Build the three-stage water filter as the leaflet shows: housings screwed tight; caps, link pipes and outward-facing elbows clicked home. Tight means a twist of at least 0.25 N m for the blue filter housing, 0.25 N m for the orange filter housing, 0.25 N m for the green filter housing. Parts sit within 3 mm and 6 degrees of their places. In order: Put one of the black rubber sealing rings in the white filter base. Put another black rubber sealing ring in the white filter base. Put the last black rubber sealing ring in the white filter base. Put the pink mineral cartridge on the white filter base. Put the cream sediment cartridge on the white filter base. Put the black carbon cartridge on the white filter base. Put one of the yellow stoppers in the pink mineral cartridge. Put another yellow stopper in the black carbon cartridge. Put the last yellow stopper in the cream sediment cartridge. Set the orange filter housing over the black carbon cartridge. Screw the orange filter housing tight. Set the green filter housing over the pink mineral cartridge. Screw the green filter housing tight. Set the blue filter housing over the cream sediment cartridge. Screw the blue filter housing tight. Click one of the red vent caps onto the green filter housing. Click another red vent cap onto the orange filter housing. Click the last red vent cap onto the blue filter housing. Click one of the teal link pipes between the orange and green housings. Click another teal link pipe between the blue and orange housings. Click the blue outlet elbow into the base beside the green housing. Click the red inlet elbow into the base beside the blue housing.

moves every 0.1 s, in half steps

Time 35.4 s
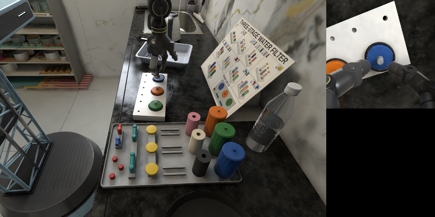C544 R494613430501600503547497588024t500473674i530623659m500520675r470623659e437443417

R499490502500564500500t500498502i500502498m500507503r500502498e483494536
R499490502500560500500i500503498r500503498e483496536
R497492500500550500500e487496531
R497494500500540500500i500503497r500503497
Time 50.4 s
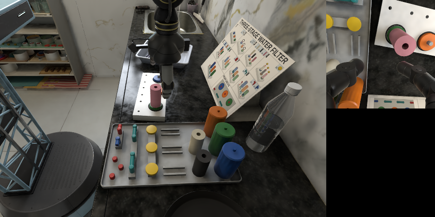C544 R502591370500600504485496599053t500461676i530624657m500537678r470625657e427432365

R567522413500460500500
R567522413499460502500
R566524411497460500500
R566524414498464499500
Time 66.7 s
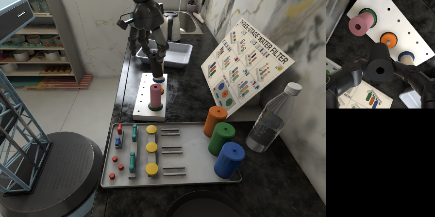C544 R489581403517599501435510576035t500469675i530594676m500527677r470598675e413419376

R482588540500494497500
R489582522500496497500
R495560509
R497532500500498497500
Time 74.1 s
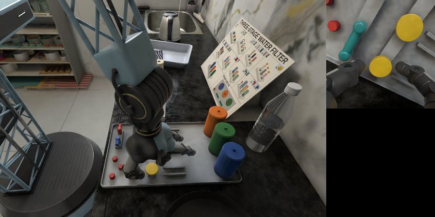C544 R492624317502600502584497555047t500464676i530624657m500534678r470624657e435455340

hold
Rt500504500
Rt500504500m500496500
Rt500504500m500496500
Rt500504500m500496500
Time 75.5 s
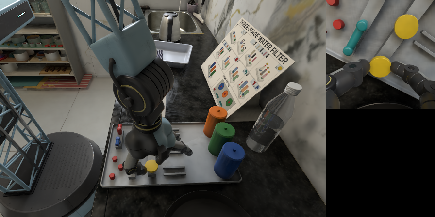C544 R492618317503600502583497555031t500471675i530611667m500525678r470610667e434452341

R500434544498498496500i500492505r500492505
R501438571498496493500i500492505r500493504
R499446592498494493500i500492505r500493504
R497452607499492492500i500492504r500493504
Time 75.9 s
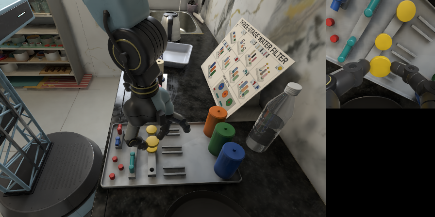C544 R492606332508600500581494558031t500471675i530602673m500525678r470602672e429440351

R499456608499492492500
R499456605500492490500r500495503
R499456608500492490500i500497501r500495503
R499456608499492492500
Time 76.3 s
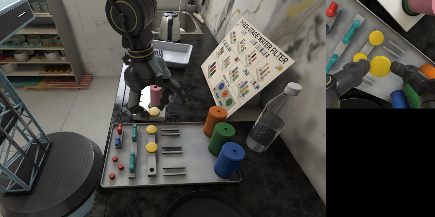C544 R492598351514599500578489562031t500471675i530597675m500525678r470597675e423430363

R499456608499492492500
R499458605499494492500
R498462602499494492500
R500476588501494493500
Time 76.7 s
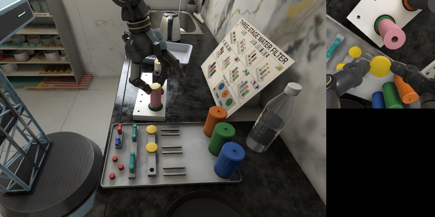C544 R492589375521598500573484566031t500471675i530595676m500525678r470594677e418422378

R500494572501496496500
R500516544
R501528524501498498500
R499524507
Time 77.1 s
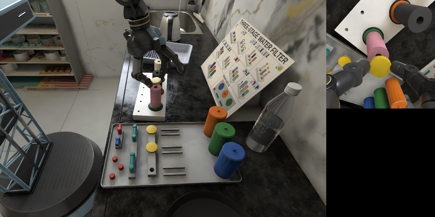C544 R492591383522598501572483567031t500471675i530595676m500525678r470594677e419423384

R500510500
hold
hold
hold
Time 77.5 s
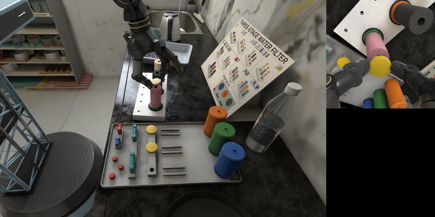C544 R492593383522597501572483567031t500471675i530595676m500525678r470594677e420423383

R499506502502500501500
R497512503504500501500
R495514503
R493510499
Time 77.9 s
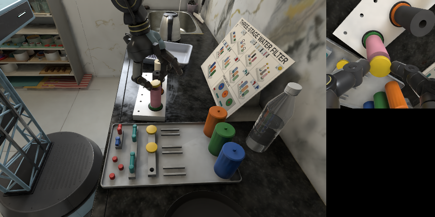C544 R491594383522598503572482567031t500471675i530595676m500525678r470594677e421424381

R492504501
R494502501499500504500
R503504500502500517500
R512506502501500530500
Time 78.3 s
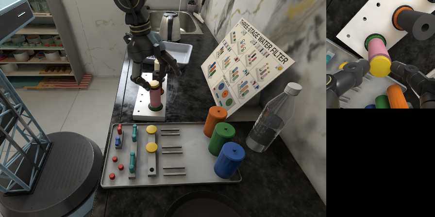C544 R490595384515599503573486567031t500471675i530595676m500525678r470594677e422425381

R516508500501500530500
R513508500501500524500e530526514
R504508498e521518509
R502508501501500506500e512510507
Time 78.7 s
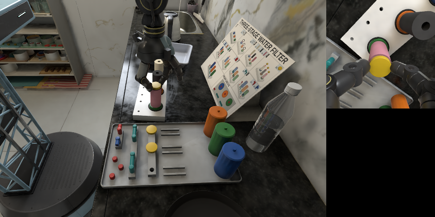C544 R492597383501600504574496567031t500471675i530595676m500525678r470594677e428430383

Re504504501
R500504500
hold
hold
R500502500t500507498m500489497
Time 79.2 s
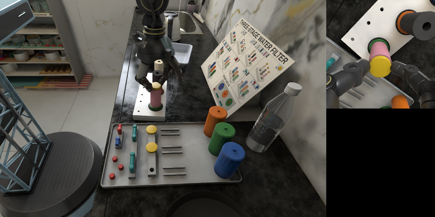C544 R492597383501600504574497567030t500472675i530595676m500525677r470594677e428431383

R500500500t500499500m500499500
R500498500m500501500
R500498500
R500498500t500499500
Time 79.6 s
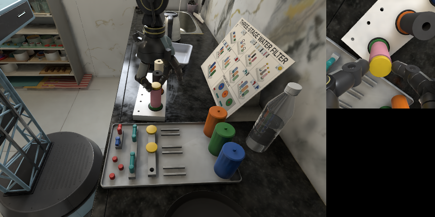C544 R492597384501600504574497567035t500470675i530595676m500528678r470594677e428430383

Rm500500499
Rt500495500i500502499m500505500r500502499
Rt500491500i500515492m500509500r500516491
Rt500492500i500517491r500523487
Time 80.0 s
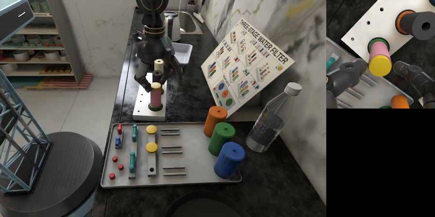C544 R492597384501600504574497567046t500464675i530603672m500533678r470602673e428430383

Rt500496500i500516490m500504500r500523485
R500490500t500501500i500515489m500500501r500515489
R498472499500502500500t500502500i500513490m500499500r500505495
R497460487498510499500r500503497
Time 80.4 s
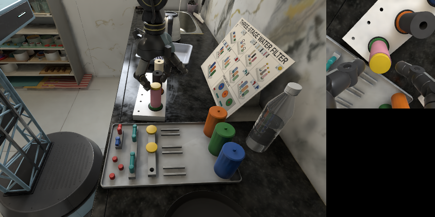C544 R492593383501600504575497566049t500463675i530621660m500535678r470618663e427429383

R496464468498522499500i500505496r500505496
R495480446500540500500r500504497
R495502428500556500500
R495520421500566500500r500505496
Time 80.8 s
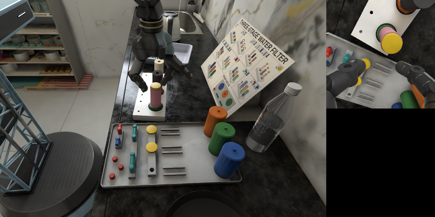C544 R491591372503600503591497540048t500463675i530624657m500535678r470621661e423426382

R493536427499570502500r500504496
R495548437499572502500
R496558445497572500500r500504497
R496566452498570499500
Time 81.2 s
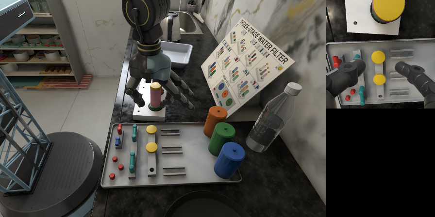C544 R490601359502600501600498491048t500463675i530624657m500535678r470623659e430432381

R498574459498566499500
R497572469498556499500r500501499
R498562483497540500500
R499540494498522499500
